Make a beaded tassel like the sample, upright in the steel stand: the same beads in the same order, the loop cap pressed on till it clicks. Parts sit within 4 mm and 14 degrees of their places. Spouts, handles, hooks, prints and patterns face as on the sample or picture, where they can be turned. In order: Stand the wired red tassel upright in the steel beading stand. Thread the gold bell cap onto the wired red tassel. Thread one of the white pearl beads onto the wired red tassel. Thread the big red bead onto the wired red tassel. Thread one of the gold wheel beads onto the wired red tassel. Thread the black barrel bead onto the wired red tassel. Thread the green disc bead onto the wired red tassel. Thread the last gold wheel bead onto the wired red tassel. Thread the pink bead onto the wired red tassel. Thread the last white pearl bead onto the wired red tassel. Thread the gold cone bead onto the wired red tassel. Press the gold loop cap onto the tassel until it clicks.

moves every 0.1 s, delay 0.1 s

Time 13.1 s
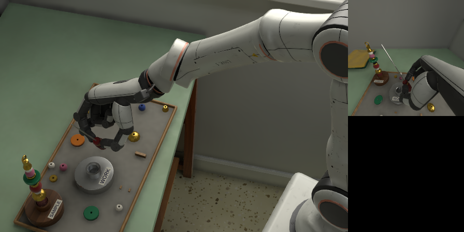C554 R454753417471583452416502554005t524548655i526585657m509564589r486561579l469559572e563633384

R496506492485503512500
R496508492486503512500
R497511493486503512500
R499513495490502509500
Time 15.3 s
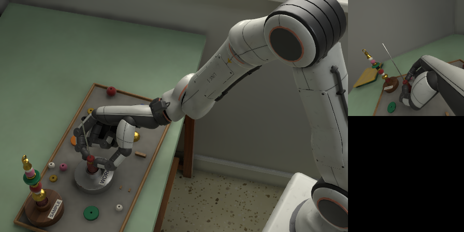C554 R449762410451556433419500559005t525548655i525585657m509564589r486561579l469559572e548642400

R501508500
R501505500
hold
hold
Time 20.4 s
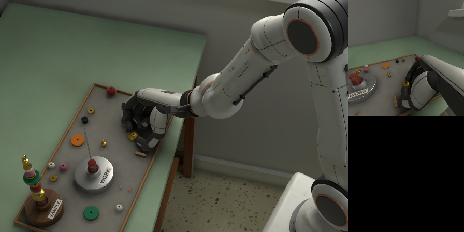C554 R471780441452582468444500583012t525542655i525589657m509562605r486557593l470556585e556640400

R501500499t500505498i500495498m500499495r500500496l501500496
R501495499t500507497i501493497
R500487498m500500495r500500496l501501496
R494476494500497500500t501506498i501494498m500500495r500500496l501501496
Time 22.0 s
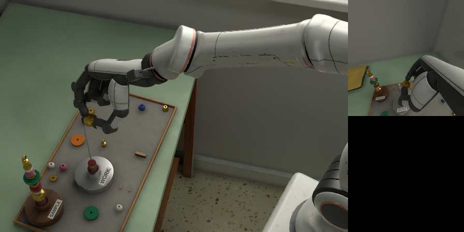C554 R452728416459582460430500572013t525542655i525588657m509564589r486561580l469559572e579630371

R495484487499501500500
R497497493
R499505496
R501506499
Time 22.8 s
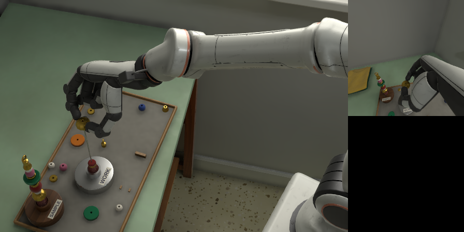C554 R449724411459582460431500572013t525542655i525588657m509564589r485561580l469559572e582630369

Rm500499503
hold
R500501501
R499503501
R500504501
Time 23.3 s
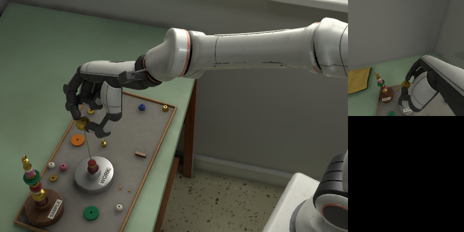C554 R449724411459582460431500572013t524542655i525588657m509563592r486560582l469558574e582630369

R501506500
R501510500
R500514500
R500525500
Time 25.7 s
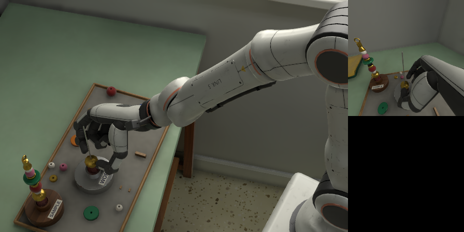C554 R450761413459582460431501572021t524537655i524596656m509562604r486555589l470555581e561633382

R506487510503490498500i500495500
R503485507503487497500i500496500
R501483505504485496500
R504480502504487495500t500497500i500499500
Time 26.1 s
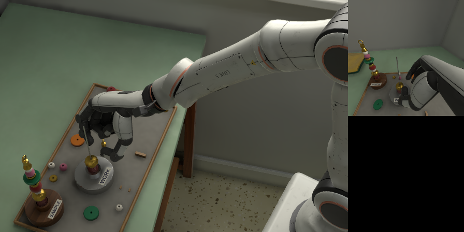C554 R453756416467584458422500562012t524543654i524591656m509562605r486557593l469555584e563633382

R510477498505490493500t500500499i500497499m500500499r500501499l501500499
R516477495505495492500t500499500i500499500m499500500r500500501l501500500
R520481492503503491500t500503500i500497499m500500499r500500499l500500499
R523485489501509491500t500502501i500501500m500500501r500500501l500500501
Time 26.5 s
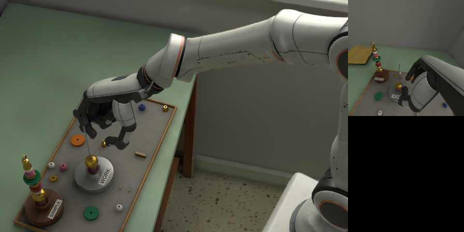C554 R457747416480590461414504551012t524542654i525589656m509562605r486557593l470556584e569631379

R522489489500512493500
R522492488500514493500
R520495488499514494500
R517496488499514495500
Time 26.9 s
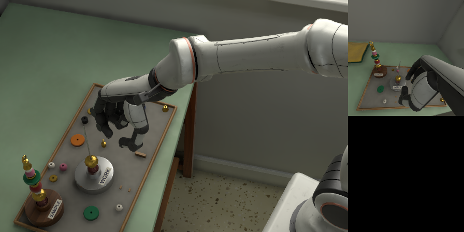C554 R467742412484592464425512565010t524544655i525590656m509561605r486557594l470556585e582630369

R516498488499514495500
R515500486499515495500
R513503486499516496500
R510506485499516497500
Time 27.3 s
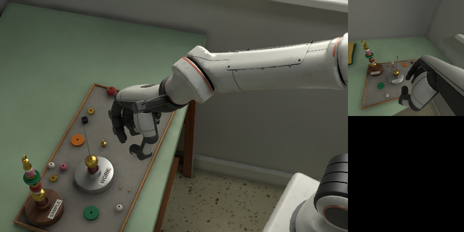C554 R474741407481592467443517580010t524544655i525590656m509561605r486557594l470556585e592631364

R508508484499516498500
R505511484500515499500
R502513485501515500500
R499515485502515502500
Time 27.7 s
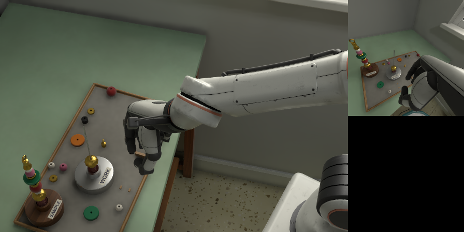C554 R477744401475593471465519592010t524544655i525590656m509561605r486557594l470556585e596631365

R497518484502515502500
R494520484503515503500
R490523484504514504500
R488525484504514504500
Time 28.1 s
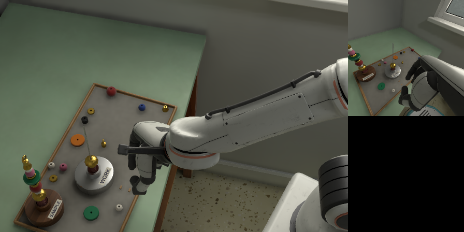C554 R475751395466592482486514598010t524544655i525590656m509561605r486557594l470556585e590630369

R485528483505515504500
R484530482507515505500
R485531485507514504500
R488528490505512503500
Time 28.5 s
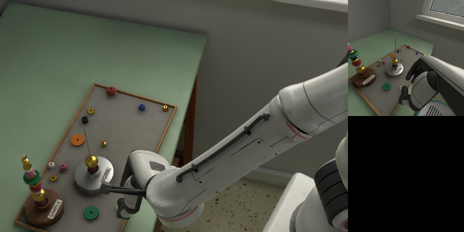C554 R468763388458591499508505600010t524544655i525590656m509561605r486557594l470556585e567631367

R494522498503507502500
R499514505
R501506506500500501500
hold
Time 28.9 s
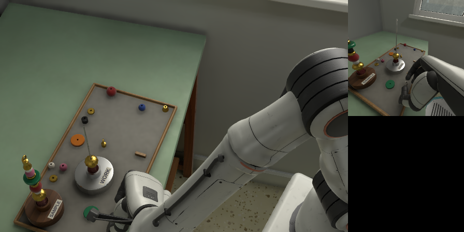C554 R464773386456589509519499598010t524544655i525590656m509561605r486557594l470556585e551636362

hold
hold
hold
R502503503
R502506506
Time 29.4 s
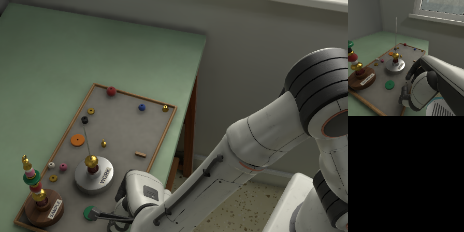C554 R464774387455589509519500598010t524544655i525590656m509561605r486557594l470556585e550636362

R502510509
R502512509
R502511506
R502508503t500502500i500498500
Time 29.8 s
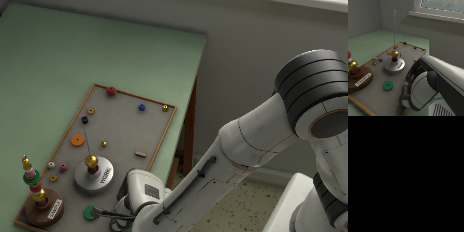C554 R465779390456589509519500598010t524544655i525590656m509561605r486557594l470556585e547637362

R501505501t500504500i500496500
Rt500504500i500496500
Ri501495500
Rt500503500i501495500
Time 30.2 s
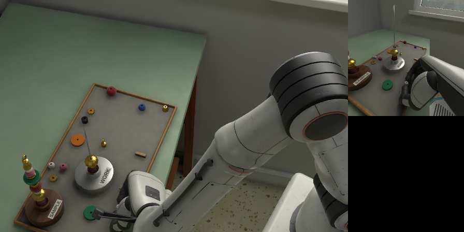C554 R465780390455589509519500598006t525546654i525586656m509561605r486557594l470556585e545638362

Ri501495500
Rt499503500i500495500
Rt499504500i500495500
Rt499500500i500499500
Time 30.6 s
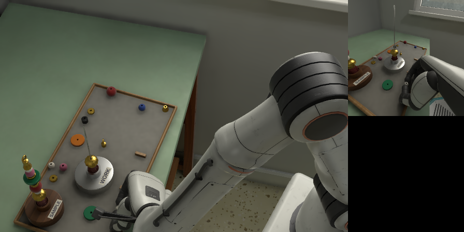C554 R465780390455589509519500598003t525547655i526581657m509561605r486557594l470556585e545638362

R501500502t500503498i500498498m500500498r500500498l500500498
R501496501t500506497i501495496m500499495r500500496l501500496
R501488501t501507497r500500496l501501496
R501476504500498500500t501505499i501496499m500500495r500500496l501501496
R500466507499496499500t500502500i500498500m500500495r500500496l501501496
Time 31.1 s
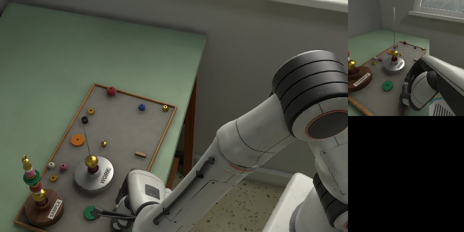C554 R465778391455589509519500598000t525549653i526580655m509561601r486557590l470556581e547637362

R499458510499493499500r500500496
R497454512500491499500t500503499i500496498m500500496r500501496l500501497
R495454515500491499500m500501496r499501496l500501497
R493453516500490499500i501496498l500501497
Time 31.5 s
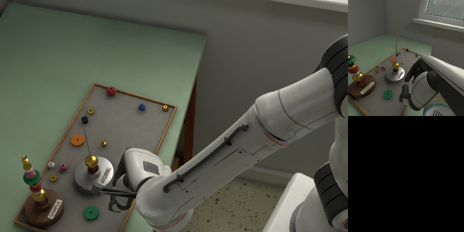C554 R464761394456590504509500600001t525549654i526580656m509561596r487557585l470557577e565632367

R490455517500489500500t501505498i501496498m500501497r499501497l500501497
R488456518500489501500i501495498m500501497
R486458519500488501500i501496498m500501497r500502498l500501498
R483459519501487501500t500504499m500502498
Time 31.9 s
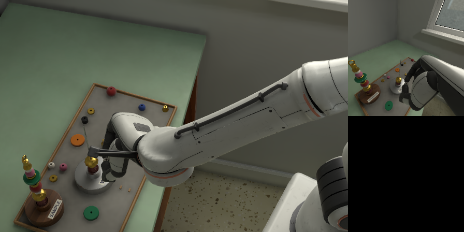C554 R460741401457590496493501600001t525549654i526580656m509562591r486558581l469559573e581630369

R482462519501488501500t500504498r500502499
R483467518500489502500t500505498i500495498r499502499
R486477515500491502500t500506497i500494497
R490487511500493502500t501507497i501494497
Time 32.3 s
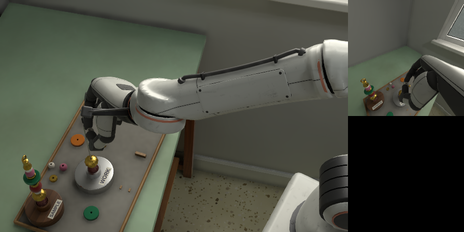C554 R452725409457590488474501597002t525549654i526579656m509564589r486560580l469559572e586630368

R495499506
R498505503501499501500t500506498
R500506501i501494498
R501502500500500500500t500503499i500497499
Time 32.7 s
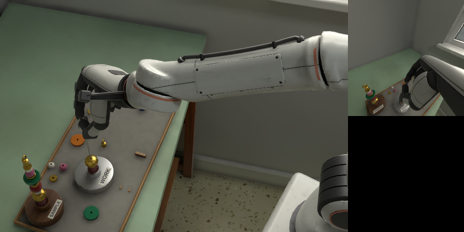C554 R449723412457589485468500595001t525549654i526579656m509564589r485561580l469559572e584630368

Rm500499501r500500501l501500501
Ri501496498m500499502l501499502
Rm500499502r500499502
hold
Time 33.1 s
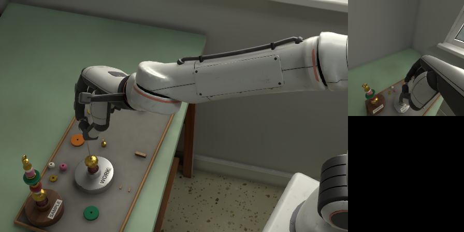C554 R449724412457589485468500595001t525549654i526580657m509563590r485561581l469559573e584630368

hold
R501501501
R501502501
R501504500
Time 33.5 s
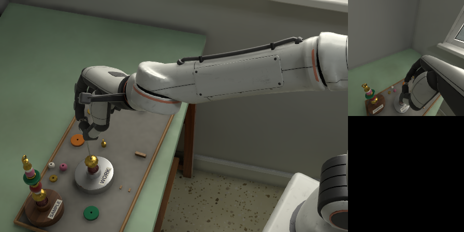C554 R449724412457589485468500595001t525549654i526580657m509563591r485560582l469558574e584630368

R501506500
R501509500
R501512500
R501519500
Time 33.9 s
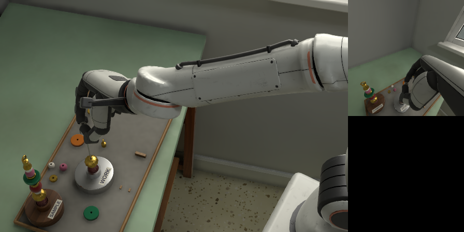C554 R449728412457589485468500595001t525549654i526580657m509563591r485560582l469558574e583630369

R500525501
R501529501
R501530500
R501530500t501504499
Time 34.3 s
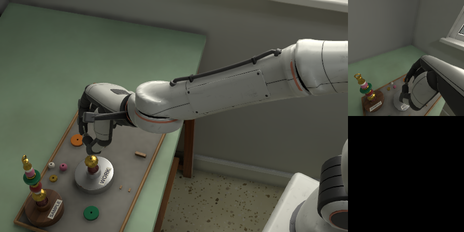C554 R449739412458589485468500595001t525549654i526580657m509563591r485560582l469558574e578630370

R501531500t501505498i501495497r500501499l500500499
R501529501t500504499i500495498m500500499r500501498
R501527501t500505498m500501499l500501499
R501520500t500506498i501494498m500501498
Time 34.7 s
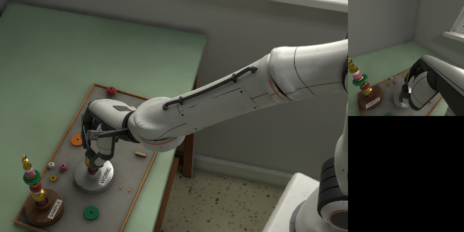C554 R449753412458589485467501595001t525549655i526579657m509563591r486560581l469558573e569631372

R501513500t501505498i501496498m500500499
R501505500t500501499i500499499m500499500
R502502501t500499500i500501500m500499501l500499500
Rt500498500i500501500
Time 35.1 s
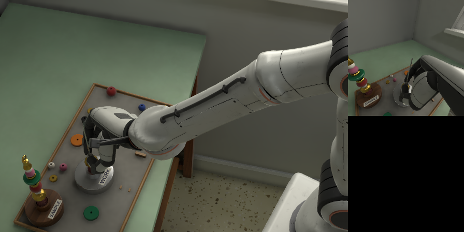C554 R449758412457589485467500595002t525548655i526580657m509563590r486561580l468559573e564632374

R501499500t500498500i500502500
Rt500498500i500502500
Rt500495500i499507500m500500503r500499502l501500502
Rt500497500m500499508r500498506
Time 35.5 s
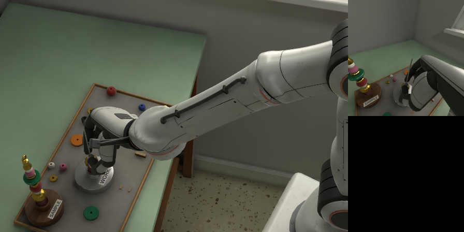C554 R449758412457589485468500595005t525546655i526582657m509563591r486560580l468558573e564632374

Rt500499500i499505499m499500509l502498507
Rm499500509r500496506l501499505
R502499501m500500503r500497505l500500505
R506498502m500500503r500498504l500500504
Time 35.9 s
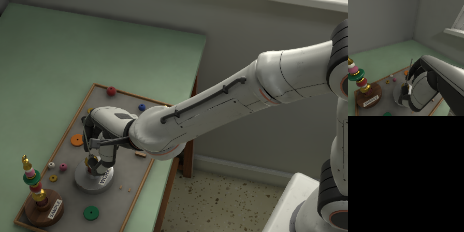C554 R449758412457589485468500595010t525544655i525589656m509562601r486556588l469557579e564632374

R512495505t500498500i500502500m500500503r500500503l500500502
R515487510501502500500t499494500i499506500r500501502l501500502
R514478515502504499500t499495500m500500503r500501502l501499501
R511467521502507498500r500501502
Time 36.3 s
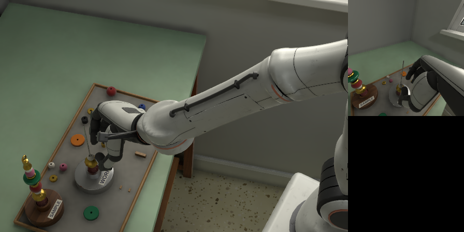C554 R454754415457589487470499595016t524540655i524593656m509562604r486556592l469557583e569631373

R506460526503509497500m500500501l500499501
R503457528503507496500l500499501
R501460529503503494500
R498468530503496493500
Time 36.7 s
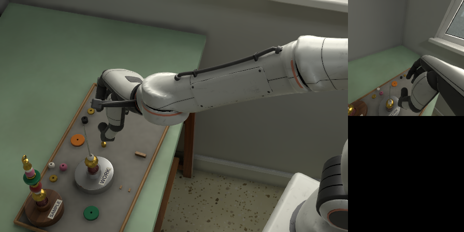C554 R456737427460592495480497598019t524538655i524595656m509562606r486557594l469555584e578630370

R495478529502490493500
R493489525502486494500
R493496519502484495500
R493500515502483495500
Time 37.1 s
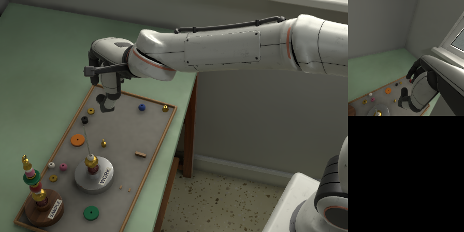C554 R454730438471595492464497593019t524539655i524595656m509562606r486557594l469555584e575630372

R493502513502483496500
R493505512502483496500
R493506511502483496500
R493507510502483497500
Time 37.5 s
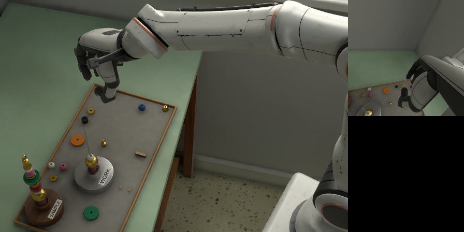C554 R451731444481597488441498581019t524539655i524595656m509562606r486557594l469555584e569631377

R494509510502483498500
R495511512502483498500
R496512513501483499500
R498514514500484500500
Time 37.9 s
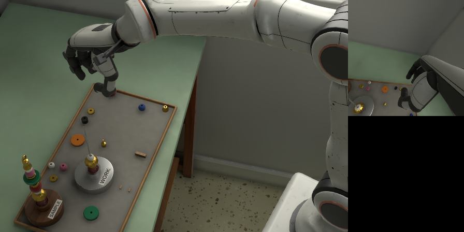C554 R449736449489599487422500563019t524539655i524595656m509562606r486557594l469555584e562633383

R500518516499484501500
R504523519496485503500
R507527523494487505500
R512530525491491507500
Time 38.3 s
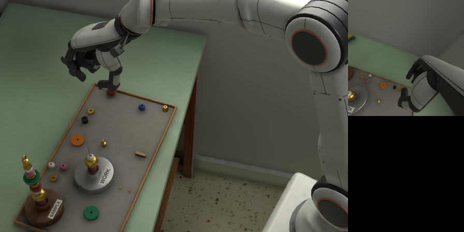C554 R449745456491598481410500543019t524539655i524595656m509562606r486557594l469555584e555637393

R518534526487495508500
R521535526485498509500
R521535525484500509500
R518534523486501508500
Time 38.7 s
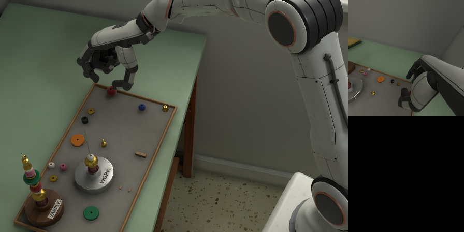C554 R455759467482591462407497536019t524539655i524595656m509562606r486557594l469555584e551647411

R514531520488501507500
R506524514492501504500
R498516508496501502500
R496507502
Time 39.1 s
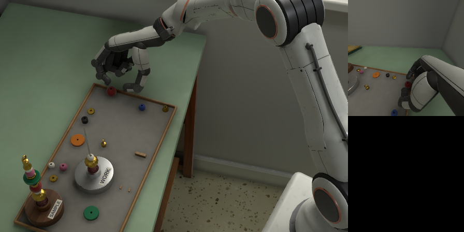C554 R459771474475582448408495538019t524539655i524595656m509562606r486557594l469555584e549659427

R499502499
hold
hold
hold
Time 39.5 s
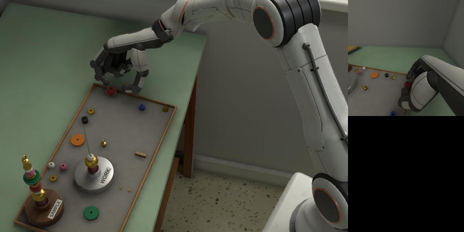C554 R458772474474582448408495538019t524539655i524595656m509562606r486557594l469555584e548661428

hold
R500499499
R500499498
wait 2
R496503501
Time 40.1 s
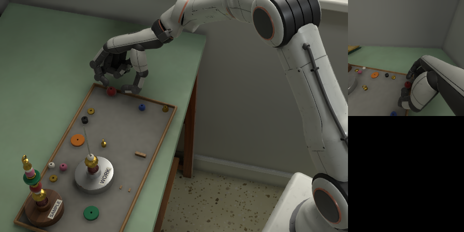C554 R458772474474582448408495538019t524539655i524595656m509562606r486557594l469555584e548661428

R493508502
R492512502
R494513501
R497512500
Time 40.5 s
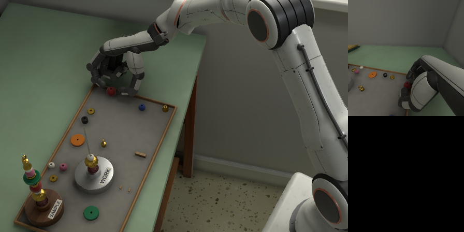C554 R455776475475582448408495538019t524539655i524595656m509562606r486557594l469555584e546664430

R500510500t500503500i500497500
R501506500t501505500i501495500
R501503500
R501501499t500503500i501495500
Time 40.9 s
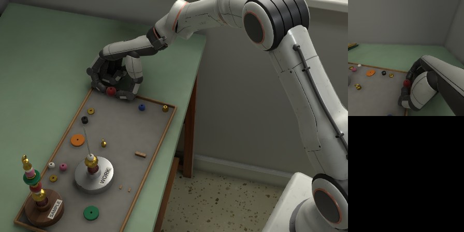C554 R455780475474582448408495538014t525541655i525592657m509562606r486557594l469555584e545667431

R501500499i500495500
R500499499t499502500i500495500
Rt499503500i500495500
Rt499500499i500499499
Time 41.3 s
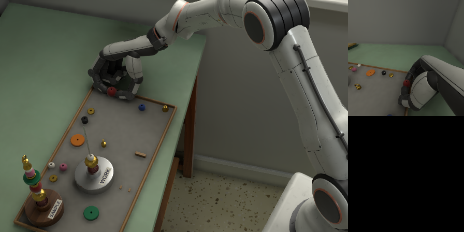C554 R455780475474582448408495538010t525543655i525587657m509562605r486557594l469555584e545667431

Rt500503498i501497498m500500497r500501498l501501498
R501499499t500506497i501494496m500499495r500500496l501501496
R501493498t500504498i501496498r500500496
R500485496t500503499i500497499m500500495r500500496l501501496
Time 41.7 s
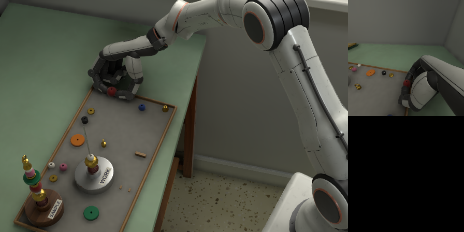C554 R455780475474582448408495538009t525543654i525586656m509561602r486557591l470556581e545667431

R499477485500502500500m500500495r500500496l501501497
R499471474500504500500m500500496r500501496l500501497
R498465464500505500500m500500496r500501496l500501497
R497464460500505500500t501504499i501496499m500501496r500501496l500501497
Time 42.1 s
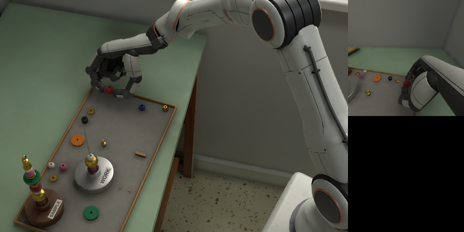C554 R454769468472582450410495542009t525543654i525586656m509561596r486557586l470558577e547659424

R497464459500505500500t501505499i501495499m500501496r500501496l500501497
R497465459500505499500t501506498i501494498m500501497l500501497
R497463458500505499500t500507498m500501497r499502498
R497464460499505500500i501493497m500502498r499502498
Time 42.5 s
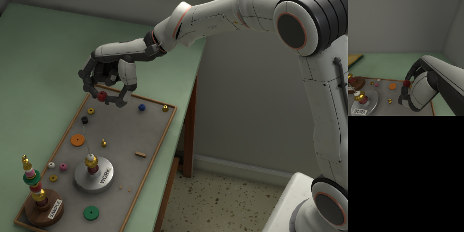C554 R452754450467582453414495550009t525544654i525585657m509562591r486558581l469559573e553643406

R497464460499505500500m500501498
R497464459499504500500t501508498i501492497r500502498
R497464459500505500500
R498465460500505500500
